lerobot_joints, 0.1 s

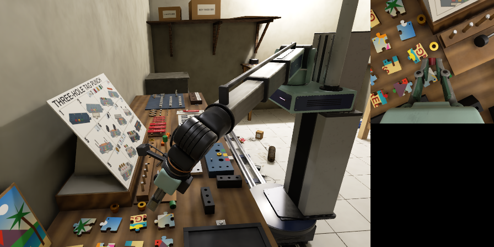R joints -50 84 205 221 -29 -77 78, 718 634 48, 46 -19 -87, -39 -92 0, 16. Torso joints 687. Base. Camera 648 1079 443, -3 -93 -37, -100 5 -3
{"j1.pos": -50.3, "j2.pos": 84.1, "j3.pos": 205.2, "j4.pos": 221.1, "j5.pos": -29.3, "j6.pos": -76.6, "j7.pos": 78.2, "grip.pos": 16, "t1.pos": 686.6, "forward.pos": 0.0, "left.pos": 0.0, "turn_left.pos": 0.0}

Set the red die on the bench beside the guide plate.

{"j1.pos": -50.3, "j2.pos": 84.9, "j3.pos": 171.6, "j4.pos": 187.4, "j5.pos": -28.3, "j6.pos": -72.8, "j7.pos": 70.3, "grip.pos": 10, "t1.pos": 686.6, "forward.pos": 0.0, "left.pos": 0.2, "turn_left.pos": 0.0}
